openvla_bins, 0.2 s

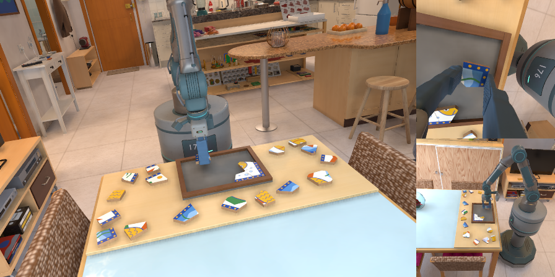R -15 44 1027, 12 79 60, -7 -59 80, 46. Base. Camera 1295, -11 -89 -43

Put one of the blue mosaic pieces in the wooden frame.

101 130 139 126 113 120 118 128 128 128
